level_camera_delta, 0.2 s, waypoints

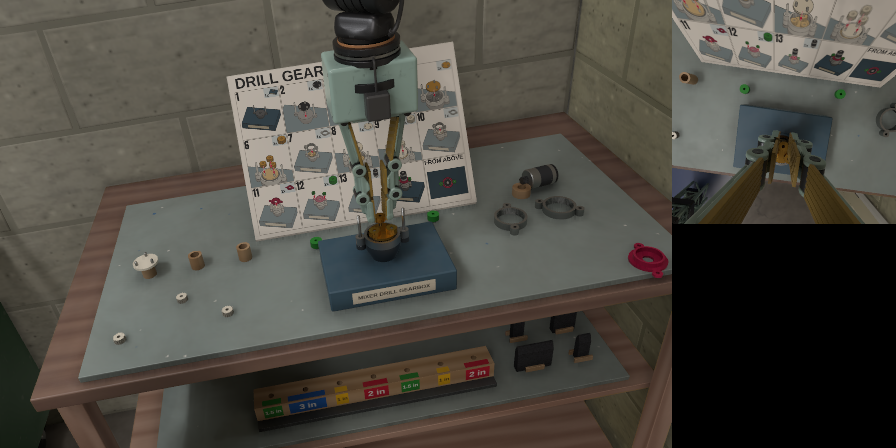R 13 502 780, 0 100 0, 99 0 15, 15. Camera 637, -6 56 82, 99 11 0

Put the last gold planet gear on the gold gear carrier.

R500504500500500500494
